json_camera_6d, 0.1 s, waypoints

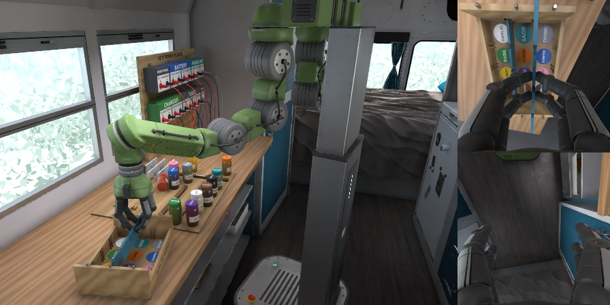R 476 -203 1789, 0 93 36, -86 -19 47, 126, tips 18 -74 147, 18 74 147, -18 74 147, -18 -74 147. L -244 190 869, -1 93 37, 100 4 -7, 0, tips 18 7 146, 18 -8 146, -18 -8 146, -18 7 146. Base. Camera 634, 0 -93 -37
{"right": {"position": [0.476, -0.203, 1.789], "rotation": [-0.502, 0.312, -0.807, -0.865, -0.186, 0.467], "gripper": 0.126, "thumb": [0.018, -0.074, 0.147], "index": [0.018, 0.074, 0.147], "middle": [-0.018, 0.074, 0.147], "ring": [-0.018, -0.074, 0.147]}, "left": {"position": [-0.244, 0.190, 0.869], "rotation": [0.080, -0.365, 0.928, 0.997, 0.037, -0.071], "gripper": 0.000, "thumb": [0.018, 0.007, 0.146], "index": [0.018, -0.008, 0.146], "middle": [-0.018, -0.008, 0.146], "ring": [-0.018, 0.007, 0.146]}, "base": [0.000, 0.000, 0.000]}

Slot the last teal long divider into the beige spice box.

{"right": {"position": [0.476, -0.203, 1.789], "rotation": [-0.502, 0.313, -0.807, -0.865, -0.182, 0.467], "gripper": 0.126, "thumb": [0.018, -0.074, 0.147], "index": [0.018, 0.074, 0.147], "middle": [-0.018, 0.074, 0.147], "ring": [-0.018, -0.074, 0.147]}, "left": {"position": [-0.244, 0.198, 0.871], "rotation": [0.080, -0.365, 0.928, 0.997, 0.037, -0.071], "gripper": 0.000, "thumb": [0.018, -0.009, 0.137], "index": [0.018, 0.017, 0.132], "middle": [-0.018, 0.017, 0.132], "ring": [-0.018, -0.018, 0.132]}, "base": [0.000, 0.000, 0.000]}
